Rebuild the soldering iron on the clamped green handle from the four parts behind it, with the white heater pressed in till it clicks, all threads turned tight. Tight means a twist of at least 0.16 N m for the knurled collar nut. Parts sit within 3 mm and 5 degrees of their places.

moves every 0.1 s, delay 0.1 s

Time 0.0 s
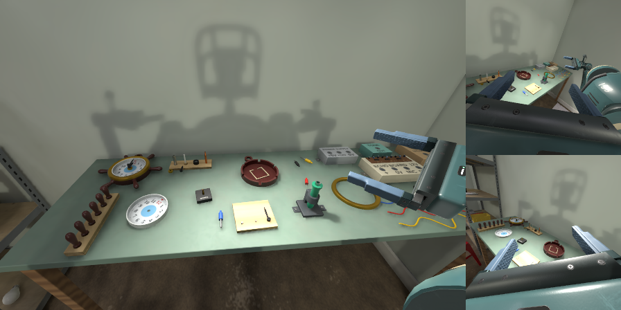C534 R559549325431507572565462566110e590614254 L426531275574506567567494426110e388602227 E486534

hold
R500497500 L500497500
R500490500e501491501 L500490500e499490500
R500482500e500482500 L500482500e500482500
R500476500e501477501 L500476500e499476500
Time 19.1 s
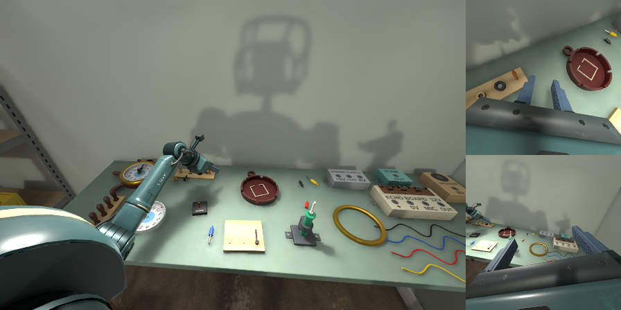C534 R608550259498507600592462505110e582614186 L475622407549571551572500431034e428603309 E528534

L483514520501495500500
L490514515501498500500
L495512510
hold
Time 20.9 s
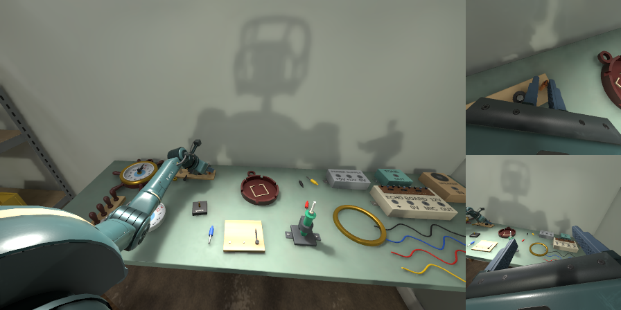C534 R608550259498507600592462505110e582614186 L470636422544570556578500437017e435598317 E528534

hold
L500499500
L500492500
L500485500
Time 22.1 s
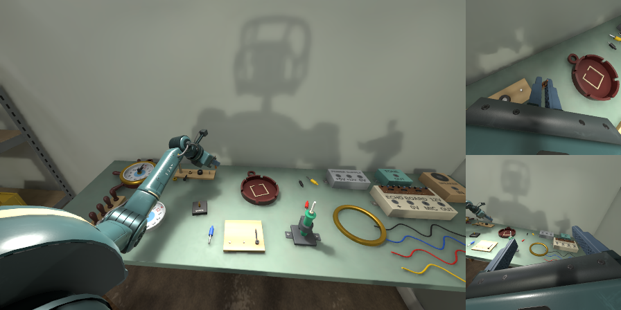C534 R608550259498507600592462505110e582614186 L481620413552571548567501426008e433599315 E528534

L540480464499515500500e506503498
L540480464499516499500e508502500
L541480463500516499500e510501502
L540480463500516500500e512500503
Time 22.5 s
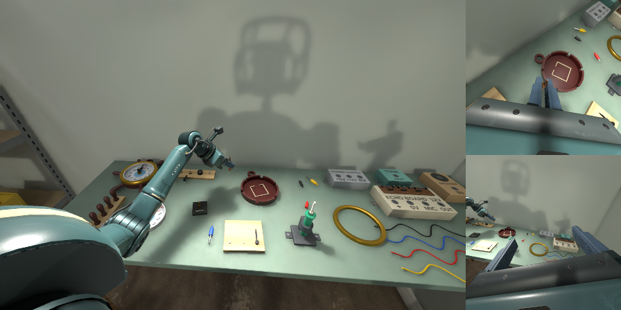C534 R608550259498507600592462505110e582614186 L500610396562571533547500412008e436600315 E528534

L540481463500516500500e514499504
L540482464499516500500e516498505
L540483463499515500500e519498505
L540483463500515500500e521498504
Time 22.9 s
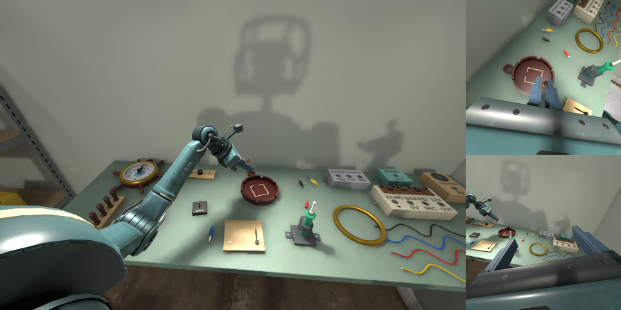C534 R608550259498507600592462505110e582614186 L517602380568571518525500403008e443600317 E528534

L540483462500515499500e522497504
L539484463500516499500e524496505
L539485462499516500500e526495505
L540486463499515500500e528494504
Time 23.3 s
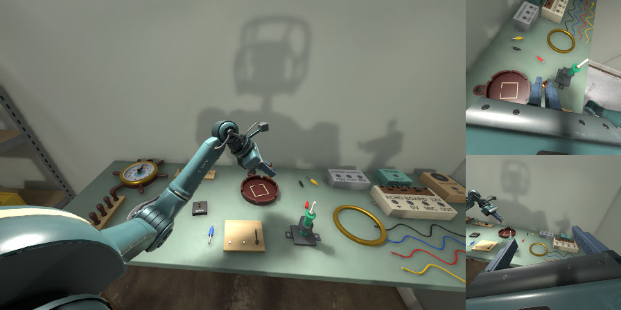C534 R608550259498507600592462505110e582614186 L532596367570571505506500400008e450599318 E528534

L538488464500514500500e527494502
L535490466500512500500e526494500
L531493471500508499500e522497497
L526497476500504499500e518500495
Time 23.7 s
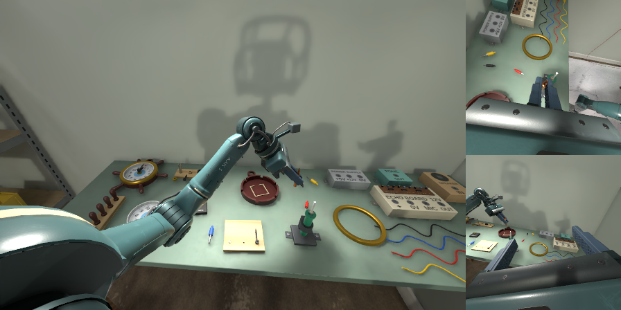C534 R608549259498507600592462505110e582614186 L548591352569571490486500401008e462596319 E528534

L521504481
L516508486
L509512492
L504511497
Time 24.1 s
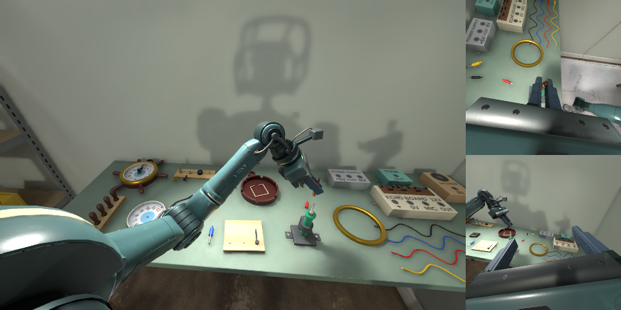C534 R608550259498507600592462505110e582614186 L558592343569571487482500402008e468597317 E528534

L501507499
hold
hold
hold
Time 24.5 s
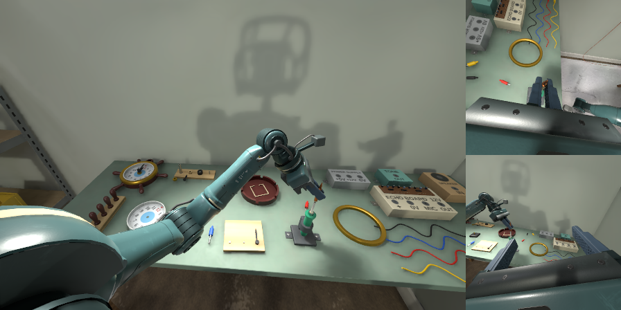C534 R608550259498507600592462505110e582614186 L559595342570571488482500402008e467598316 E528534

L499501500
L499503500
L500504500
L500504500
L500504500
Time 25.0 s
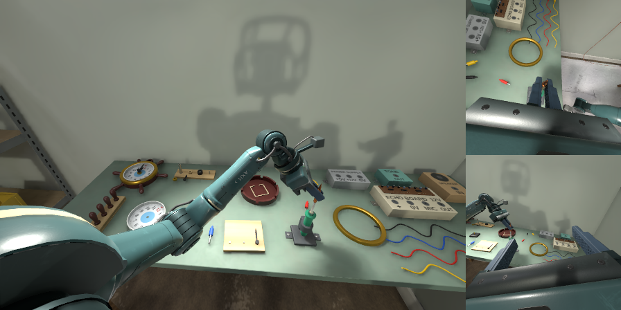C534 R608550259498507600592462505110e582614186 L559597342570571488482500402008e467599315 E528534

L500504500
hold
hold
hold
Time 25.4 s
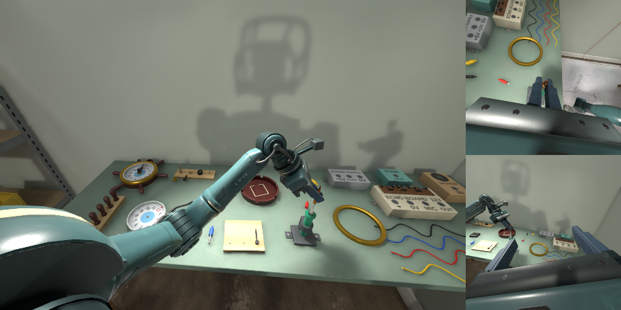C534 R608550259498507600592462505110e582614186 L559598342570571488482500402008e467599315 E528534

L500507500
L500514500
L499519500
L500519500
L500517500e499507493
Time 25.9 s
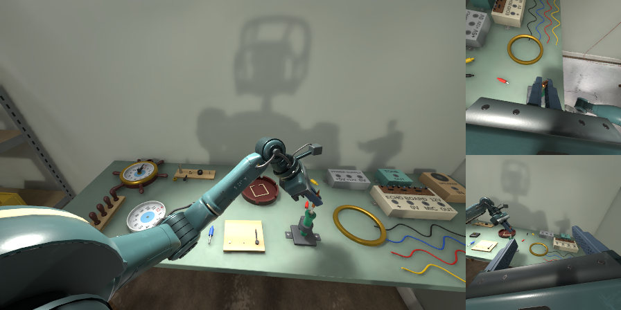C534 R608550259498507600592462505110e582614186 L559602342570571487482500402008e465601314 E528534

L500512500
hold
L500501500
hold
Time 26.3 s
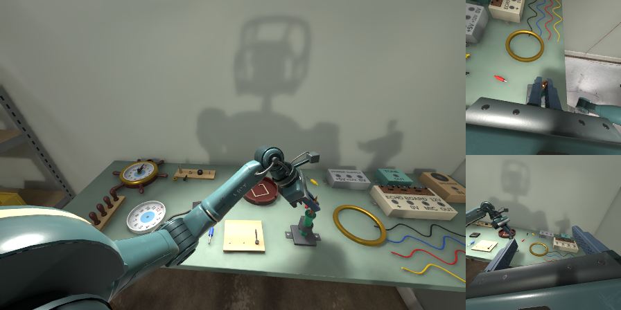C534 R608550259498507600592462505110e582614186 L559608342570571488482500402008e465603312 E528534

hold
L500501500500500500528
hold
L500500500
hold
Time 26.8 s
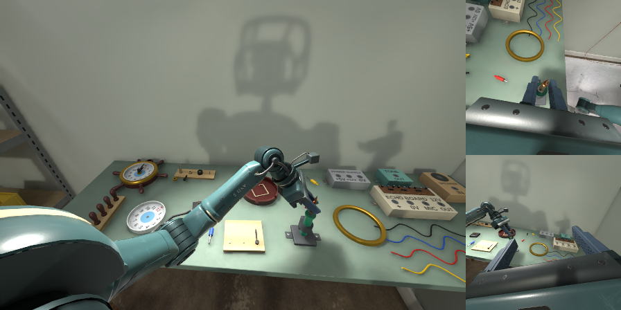C534 R608550259498507600592462505110e582614186 L559608342570571488482500402027e465603311 E528534

hold
hold
L495498501
L488496502
L481495504500499500500
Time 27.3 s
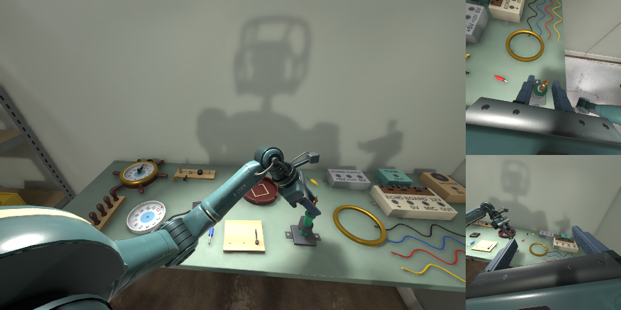C534 R608550259498507600592462505110e582614186 L558607342570571488482500402036e464603312 E528534

L478495506500497500500
L474496510500494500500
L469497514499490500500e478506496
L462499519499486501500e474507494
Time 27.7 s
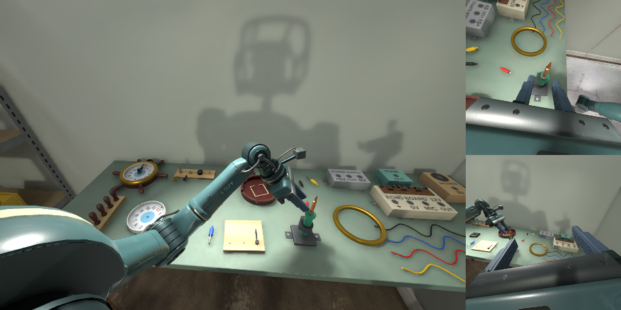C534 R608550259498507600592462505110e582614186 L549605345570571491487500401036e457604312 E528534

L457501525500483501500e469507493
L453502528501482500500e466505491
L451504530500482500500e466504490
L451505530500482500500e469503489
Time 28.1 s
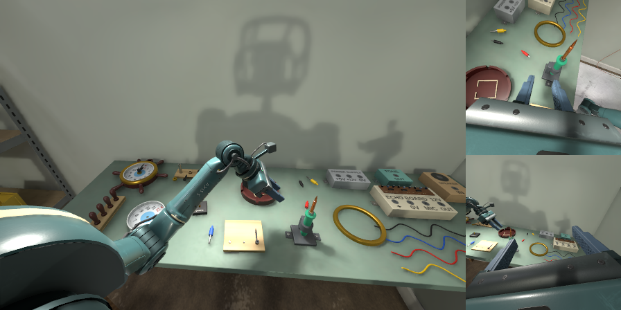C534 R608549259498507600592462505110e582614186 L531605354570571507510500401036e444607309 E528534

L452506531500481500500e472503489
L451506531500481500500e474501489
L451506531500481501500e476500489
L451507531501481501500e479500490
